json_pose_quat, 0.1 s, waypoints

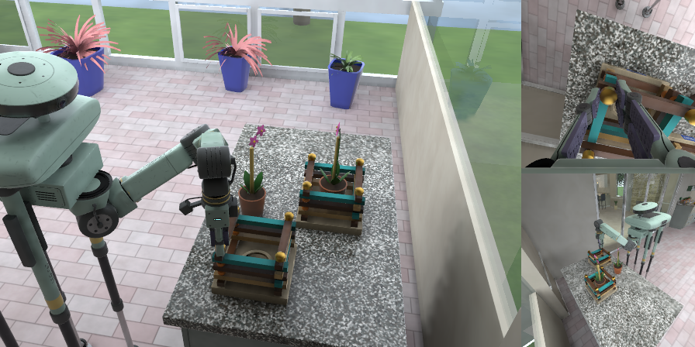R 628 -132 162, 0 0 -100, -25 97 0, 23. Base. Camera 854 -908 967, -13 80 -59, 99 16 0
{"arm": {"position": [0.628, -0.132, 0.162], "rotation": [0.000, -0.124, 0.992, -0.002], "gripper": 0.023}, "base": [0.000, 0.000, 0.000]}

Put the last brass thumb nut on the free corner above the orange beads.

{"arm": {"position": [0.627, -0.133, 0.160], "rotation": [0.000, 0.310, 0.951, -0.001], "gripper": 0.001}, "base": [-0.001, -0.001, 0.000]}
